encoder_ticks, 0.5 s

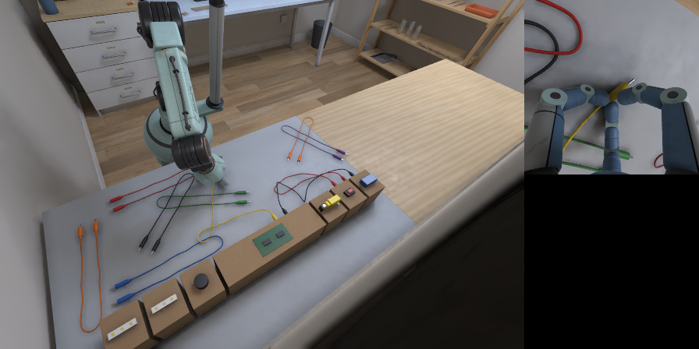R joints 12 12 97 17 79 -93, 408 -17 4, -30 31 -90, 31 92 22, 8, tips 0 -12 132, 14 8 131, -7 4 133. Torso joints 25. Base. Camera 885 -189 636, -50 38 -78, 54 84 6
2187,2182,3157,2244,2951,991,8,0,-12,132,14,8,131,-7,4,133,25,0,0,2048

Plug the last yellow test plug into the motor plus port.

2187,2183,3159,2244,2948,990,0,0,-9,131,9,6,129,-3,2,129,25,0,0,2048
